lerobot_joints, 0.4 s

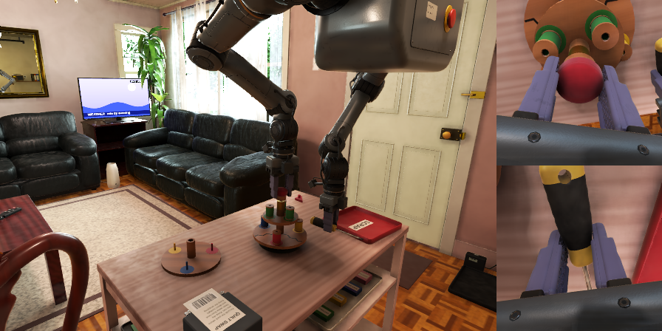R joints 50 39 -121 103 -35 -40 -45, 206 -200 853, 0 0 -100, 10 -99 0, 27. L joints 76 -7 -122 89 -59 -13 -17, 312 -61 981, 0 0 -100, -40 -92 0, 40. Torso joints 747. Base. Camera -292 661 1330, 70 -66 -27, -69 -73 1
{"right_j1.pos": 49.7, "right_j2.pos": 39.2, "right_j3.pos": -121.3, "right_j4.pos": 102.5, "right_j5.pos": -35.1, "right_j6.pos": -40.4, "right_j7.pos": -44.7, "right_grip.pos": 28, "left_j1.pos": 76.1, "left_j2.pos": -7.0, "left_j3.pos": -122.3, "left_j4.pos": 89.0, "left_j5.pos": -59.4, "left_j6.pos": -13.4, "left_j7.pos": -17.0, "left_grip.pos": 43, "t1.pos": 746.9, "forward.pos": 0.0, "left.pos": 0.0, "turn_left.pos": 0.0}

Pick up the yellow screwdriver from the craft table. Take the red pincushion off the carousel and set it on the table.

{"right_j1.pos": 51.3, "right_j2.pos": 41.1, "right_j3.pos": -120.2, "right_j4.pos": 106.9, "right_j5.pos": -38.9, "right_j6.pos": -41.6, "right_j7.pos": -42.3, "right_grip.pos": 18, "left_j1.pos": 76.5, "left_j2.pos": -6.9, "left_j3.pos": -121.9, "left_j4.pos": 89.7, "left_j5.pos": -59.8, "left_j6.pos": -13.3, "left_j7.pos": -16.5, "left_grip.pos": 33, "t1.pos": 746.9, "forward.pos": 0.0, "left.pos": 0.0, "turn_left.pos": 0.0}
